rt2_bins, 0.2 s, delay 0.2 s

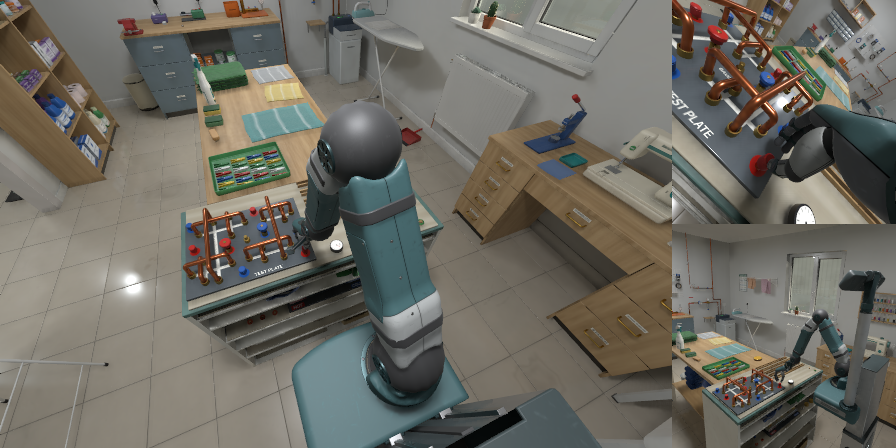R 506 77 82, 0 0 -100, 99 13 0, 20, tips 16 30 124, 24 66 125, 6 65 125. Base. Head -21 51. Camera 11 146 792, 58 -22 -78, -35 -94 0

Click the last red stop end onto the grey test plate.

0 130 129 126 128 128 128 220 128 129 128 128 127 128 128 127 128 128 128 128 128 128
